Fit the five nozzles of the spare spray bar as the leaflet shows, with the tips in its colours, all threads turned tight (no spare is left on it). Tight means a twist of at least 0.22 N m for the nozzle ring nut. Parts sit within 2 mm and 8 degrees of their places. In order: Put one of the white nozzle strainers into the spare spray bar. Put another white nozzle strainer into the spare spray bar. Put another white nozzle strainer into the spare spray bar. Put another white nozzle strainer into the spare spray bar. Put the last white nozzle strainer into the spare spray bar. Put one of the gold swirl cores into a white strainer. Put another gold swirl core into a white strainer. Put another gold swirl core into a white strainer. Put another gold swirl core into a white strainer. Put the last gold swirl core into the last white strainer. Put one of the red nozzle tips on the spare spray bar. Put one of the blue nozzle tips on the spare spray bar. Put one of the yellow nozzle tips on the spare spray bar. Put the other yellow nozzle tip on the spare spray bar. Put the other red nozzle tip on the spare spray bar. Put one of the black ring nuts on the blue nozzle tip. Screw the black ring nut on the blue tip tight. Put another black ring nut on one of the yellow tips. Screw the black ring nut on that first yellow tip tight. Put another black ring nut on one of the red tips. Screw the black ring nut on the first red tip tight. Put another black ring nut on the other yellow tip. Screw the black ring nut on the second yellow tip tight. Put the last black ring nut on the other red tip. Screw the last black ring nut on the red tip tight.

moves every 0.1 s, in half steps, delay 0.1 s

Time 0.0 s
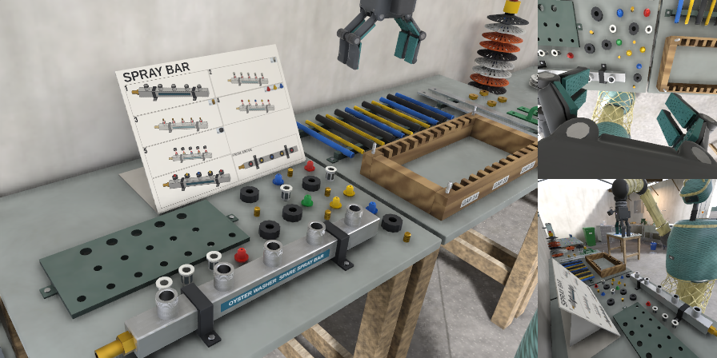C531 R553566467500600500591500542112e667485437

hold
R500496500
R500482500e500482500
R499466498e500464500
R499452498e500454500
R499446498e501454498
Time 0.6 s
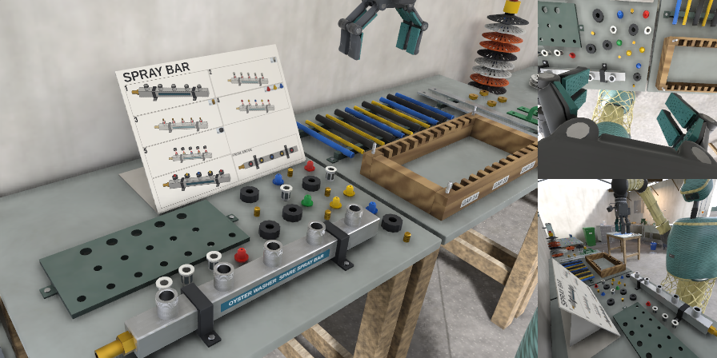C531 R553559467500600500591500542112e667479437

R500450500e499456498
R500458500e500458500
R500458500e500458500
R498460501e500458500
R499468498e499460502
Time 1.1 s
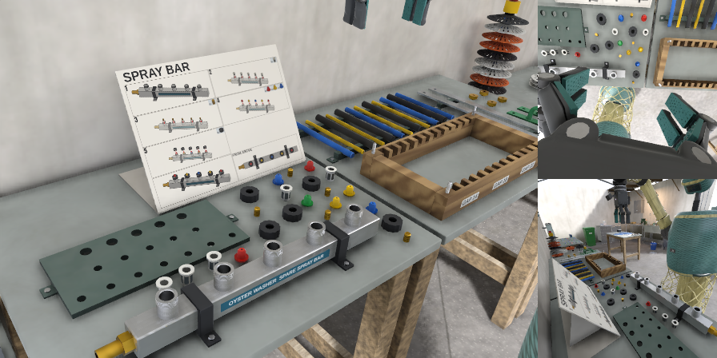C531 R553546467500600500591500542112e667467436

R499484498e499474504
hold
hold
hold
hold
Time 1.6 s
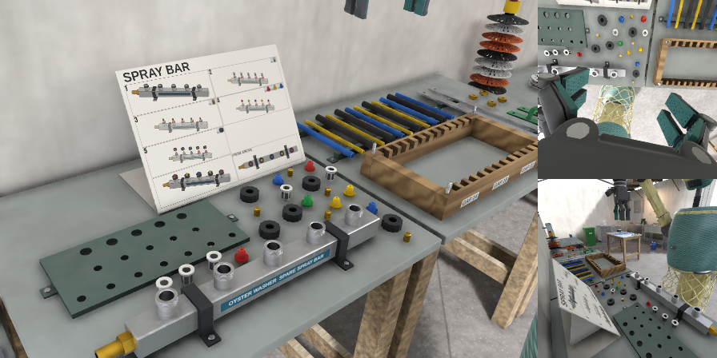C531 R553545467500600500591500542112e667464437

hold
B498500506
B494500519
B490500535
R495498495 B486499549
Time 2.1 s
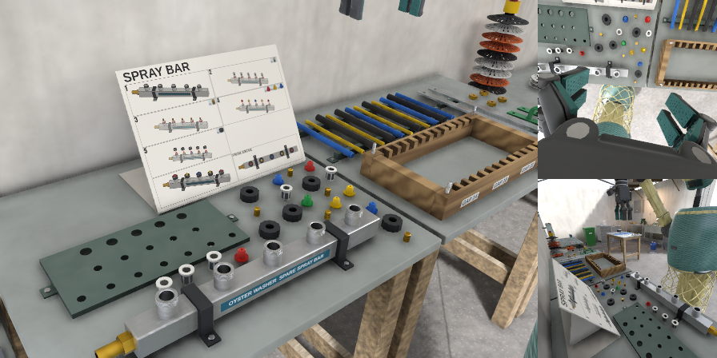C531 R547544461499600500588500547112e662464437

B483499560
R497500497 B481499567
B480499570
B479499570
B481499565
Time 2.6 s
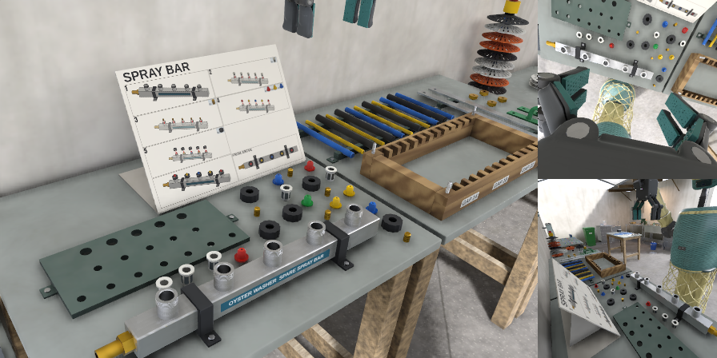C531 R521544428500600500574500567112e639464433

B483499558
B487499545
B491500531
R501500504 B495500515
R504500505
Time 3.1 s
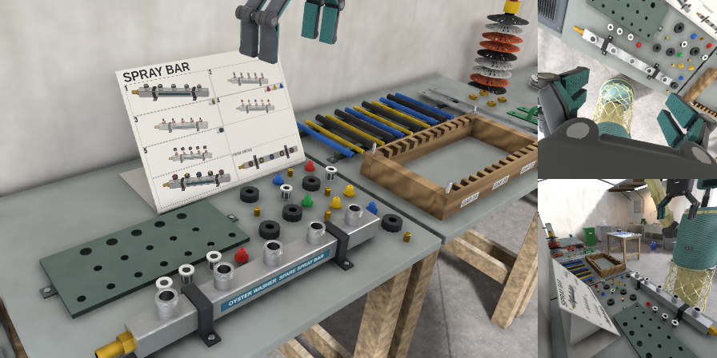C531 R510544406500600501563500577112e626464428

R503500503
hold
hold
hold
hold
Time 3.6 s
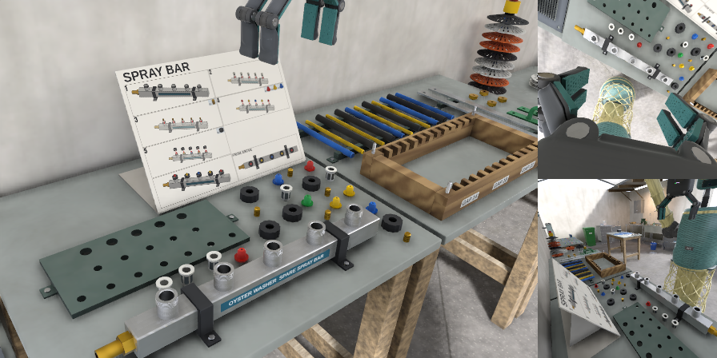C531 R510544406500600500563500577112e626464429

R492514502500496500496
R482532503500492500483
R468560505499484498500
R460582505500476500485e445538528
R458594506500468500500e441548535
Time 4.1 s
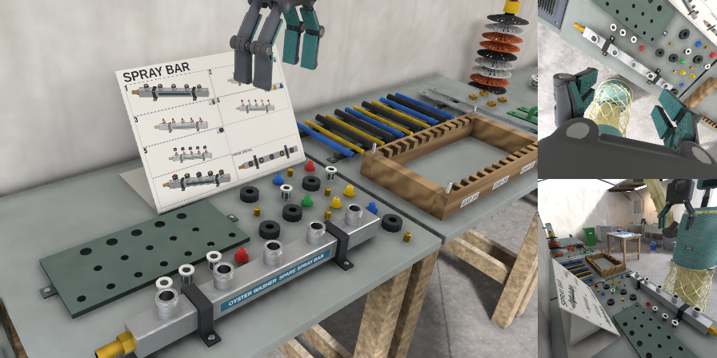C531 R504556408500600500554500584085e618469432

R460598507498464501484e441550533
R460596507501462502500e442550531
R460598505501460502484e440556531
R460598505501460502500e442560531
R460598507501458502486
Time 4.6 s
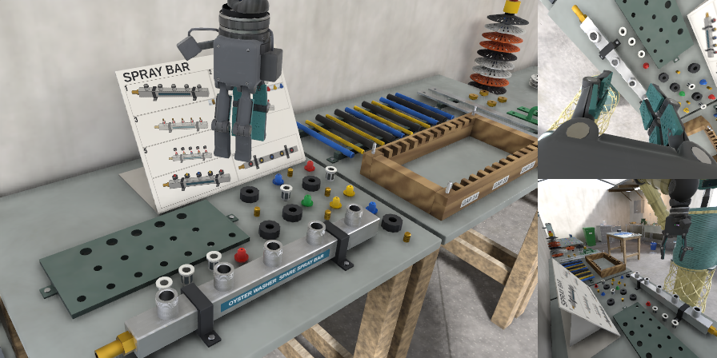C531 R493583409501600500520500598055e601484441

R460596507499458502500
R462598505500458500500e442566524
R462598505500460500500e446568521
R462600506501460502500e447570519
R462598506501464502500e450570514
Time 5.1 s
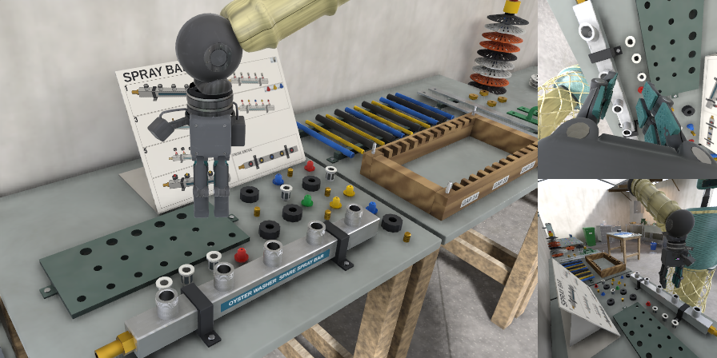C531 R482610411501600500481500598044e586502447

R464596506501466502500e451570510
R468590505501470502500e457566508
R473578506501476502500e464558506
R480556503501486502500
R490536501
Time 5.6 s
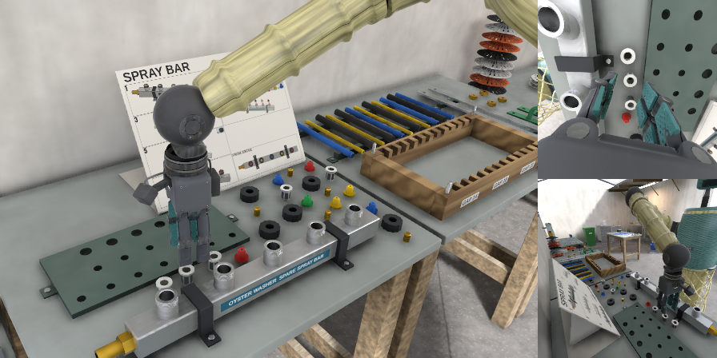C531 R474633413501600500458500591044e574519449

R496516501
hold
hold
hold
hold
hold
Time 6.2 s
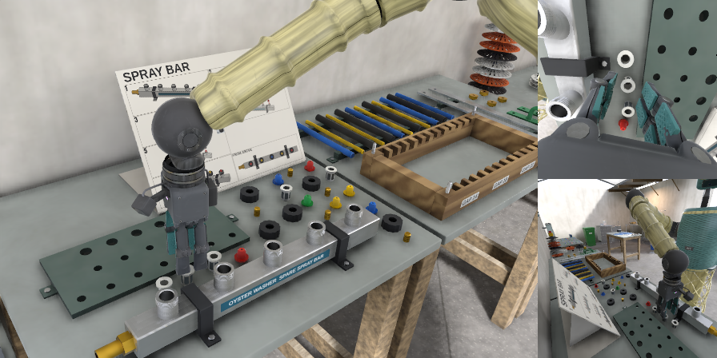C531 R474635413500600500458500591044e574520449

hold
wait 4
R498512499500476500500
R498524499500456500500
R498528501500468500500
R500526500500488500500e496522507
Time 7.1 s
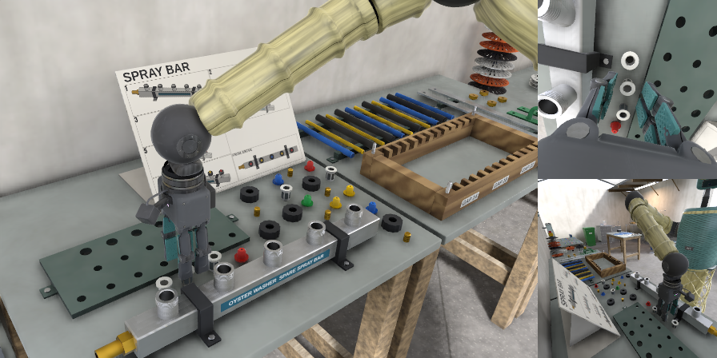C531 R473639413500600500440500580044e573524450

R500518500
R500512500500500500476
hold
R501502498
hold
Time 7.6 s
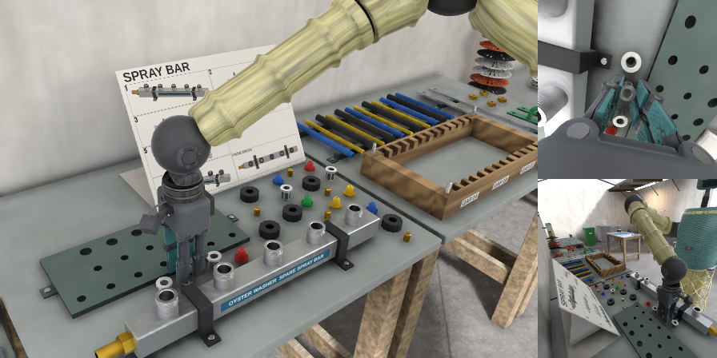C531 R473642413500600500440500580022e572526450

R500496500
R500482500
R499466498
R497454490
R492448477e501478489
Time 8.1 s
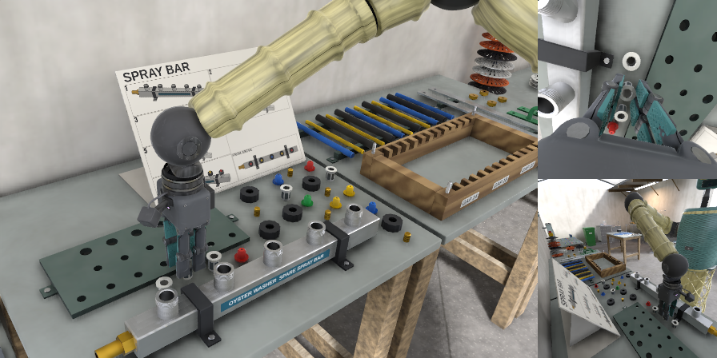C531 R473635412500600500440500580022e573522450

R481446453500502500500e489478476
R471444433500504500500e477476461
R467446418e469476448
R465450414500502500500e466480445
R467460420e466486447
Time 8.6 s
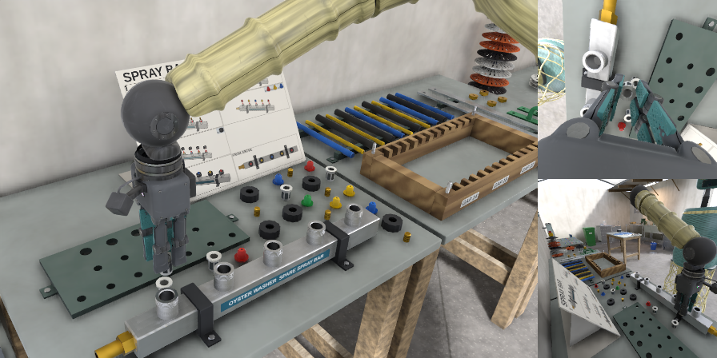C531 R466621394500600500441500581022e567516439

R470468430500502500500e470490452
R479482446
R486492464
R493498483
hold
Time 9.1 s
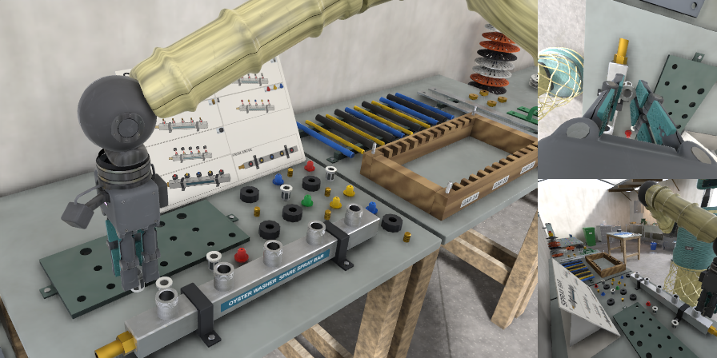C531 R461616382500600500442500582022e562514430

hold
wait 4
R500498500
hold
hold
hold
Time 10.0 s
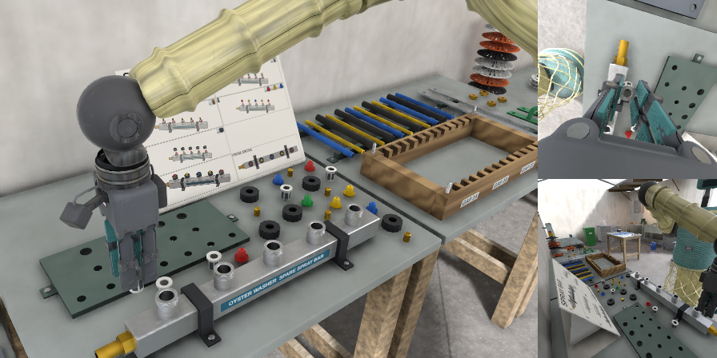C531 R461616382500600500442500582022e562514430

R519500501
R538502502
R545502504
R540504503
R527508501
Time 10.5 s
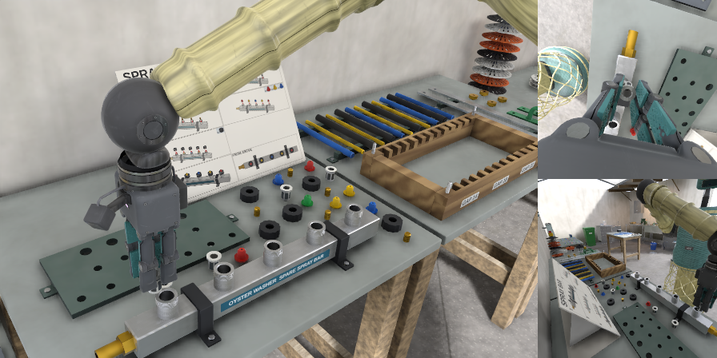C531 R469617382500600500442500582022e567510433

R515510500499504498500e507502510
R506512500499520498500e501502502
R502514501500538500500e497492488
R502510499500546500500e497486482
R499506498500546500500e497486480
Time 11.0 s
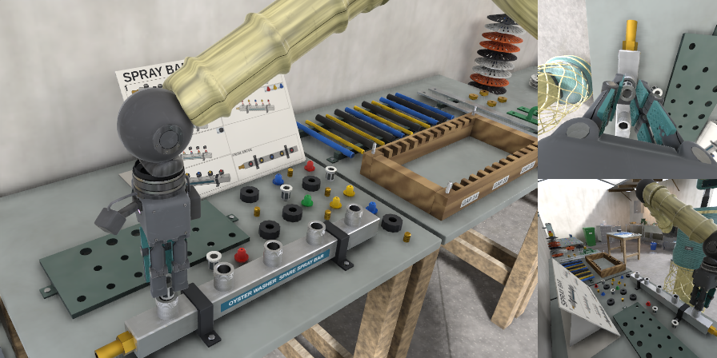C531 R471620382500600500463500593022e567509432

R500512500500546500500
R499516498500542500500
R499518498500532500500
R500518500500520500500
hold
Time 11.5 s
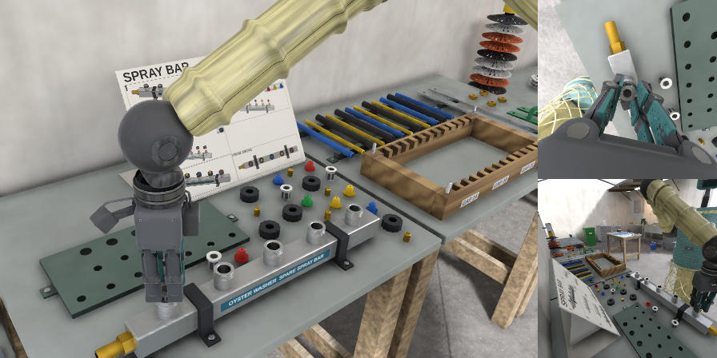C531 R471624382500600500496500600022e565506427

R500504500
hold
hold
hold
R500500500500500500515
hold
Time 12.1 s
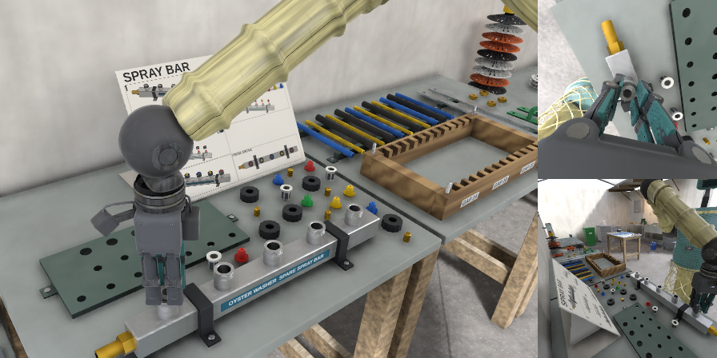C531 R471625382500600500496500600028e565507427

hold
hold
R500496500
R501484502500502500500e505496505
R498472509e510492507
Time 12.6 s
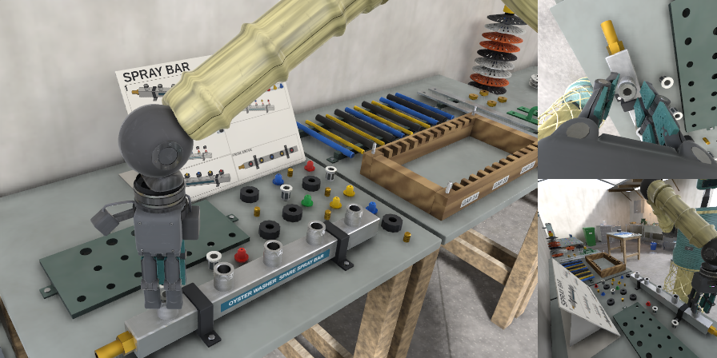C531 R471624383500600500497500600037e566506428

R493472527500506500500e511494511
R486484547500510500507e509502518
R482508568500516500500e505516524
R481530580500520500500e499528525
R483552571500520500500e491536521
